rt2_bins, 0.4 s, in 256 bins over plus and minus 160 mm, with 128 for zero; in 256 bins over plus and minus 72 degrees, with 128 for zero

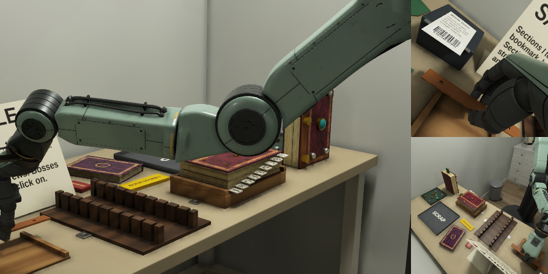R 365 696 47, 1 0 -100, 79 62 1, 18, tips 19 39 149, 31 76 150, 8 76 150, -13 50 69. Base. Camera -849 543 535, 95 -18 -26, -18 -98 1

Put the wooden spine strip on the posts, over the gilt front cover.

0 156 86 164 128 128 124 248 128 128 128 128 128 128 128 128 128 128 129 127 128 128 128
